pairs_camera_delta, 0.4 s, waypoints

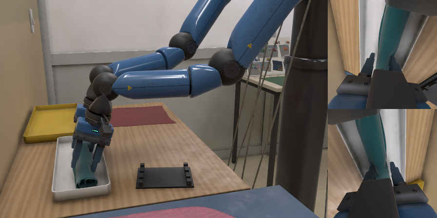R -253 114 1037, -30 93 18, -92 -24 -32, 44. L -218 150 906, -31 93 18, 92 24 32, 44. Base. Camera 434, -1 -96 -28

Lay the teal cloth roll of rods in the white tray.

R: position x=-26 y=-2 z=-7 rotation rx=+0.0 ry=-0.3 rz=+0.1 grip=+9 | L: position x=-26 y=+0 z=-6 rotation rx=+0.0 ry=+0.0 rz=+0.2 grip=+9 | base forward=+0 left=+0 turn_left=+0.0
